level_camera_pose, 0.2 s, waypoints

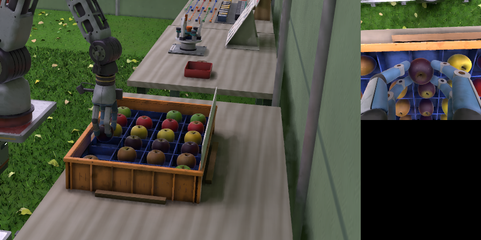R -196 691 1706, 1 100 -1, 13 1 99, 41, tips 18 -29 146, 18 28 146, -18 27 146, -18 -25 146. Base. Camera 797, 2 35 93, 100 -6 0
R451673676501600499513501599041t500500500i500500500m500500500r500500500 B500500500

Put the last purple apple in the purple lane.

R451679680501600500514500599026t500517495i500474491m500476492r500526491 B500501500
